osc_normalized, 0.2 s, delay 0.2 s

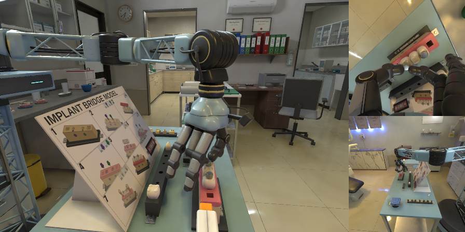R 898 -40 965, 0 0 -100, -56 -83 0, 8, tips 0 -18 157, 30 103 173, 0 13 159, -30 103 172. Camera 916 -481 1224, -23 93 -29, 97 23 -1

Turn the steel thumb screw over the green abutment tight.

[-0.003, 0.002, 0.001, -0.001, -0.001, -0.421, 1.00, 0.000, 0.000, 0.000, 0.000, 0.000, 0.000, 0.000, 0.000, 0.000, 0.000, 0.000, 0.000]
